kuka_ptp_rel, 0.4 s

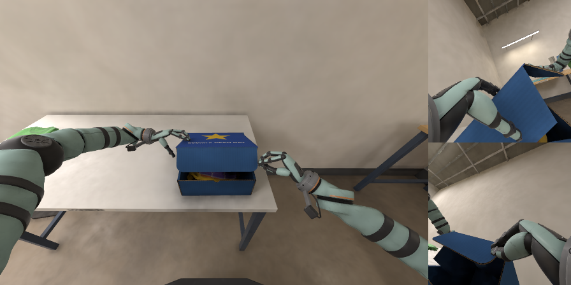R joints 11 63 -22 126 19 11 58, 434 -149 237, 38 84 -39, 53 14 83, 0, tips 12 35 104, 17 43 106, 4 43 105. L joints 88 49 -112 54 3 91 59, 556 134 189, -31 -73 -62, -34 69 -64, 80, tips 12 6 104, 17 -86 105, 3 -86 105. Torso joints 250. Base. Head 0 35. Camera 143 0 584, 75 0 -67, 0 -100 0

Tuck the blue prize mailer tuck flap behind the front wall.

R: PTP_REL {A1 0.57, A2 -19.03, A3 -1.15, A4 6.74, A5 -3.02, A6 -24.71, A7 -3.81}
R: GRIP(0.5)
R: SET_thumb({thumb_x -1.0, thumb_y -6.2, thumb_z 2.0})
R: SET_index({index_x 0.8, index_y 4.0, index_z 1.2})
R: SET_middle({middle_x -0.3, middle_y 1.1, middle_z 1.5})
L: PTP_REL {A1 0.07, A2 0.11, A3 -0.10, A4 0.36, A5 -0.47, A6 -0.52, A7 -0.46}
L: GRIP(78.6)
L: SET_index({index_x 0.9, index_y 0.5, index_z -0.7})
L: SET_middle({middle_x -0.1, middle_y 0.5, middle_z 0.9})
